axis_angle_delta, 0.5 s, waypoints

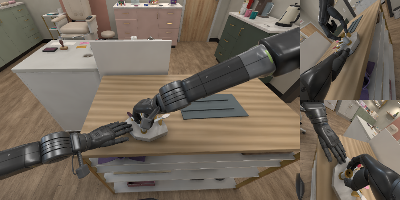R 400 -28 90, 0 -1 -100, 72 70 -1, 30, tips 14 24 124, 24 70 125, 6 69 126, -10 40 61, -21 39 56. L 366 107 -3, 12 -15 -98, -58 79 -20, 30, tips 56 -104 75, 27 -144 97, 4 -153 102, -17 -145 97, -40 -121 88. Camera 96 -11 519, 71 -10 -70, -13 -99 1

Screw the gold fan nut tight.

right position: 0.2 0.0 0.0; rotation: 0.01 0.01 1.00 19.8; gripper: 3.0; thumb: 0.0 0.1 0.0; index: 0.0 0.0 0.0; middle: 0.0 0.1 0.0; ring: 0.0 -0.1 0.4; little: 0.0 0.0 0.3
left position: -0.2 0.3 -0.8; rotation: 0.69 0.72 0.08 2.9; gripper: 1.5; thumb: 0.0 0.0 0.0; index: 0.0 0.0 0.0; middle: 0.1 1.9 1.7; ring: 0.0 0.0 0.0; little: -0.1 -0.2 -0.3
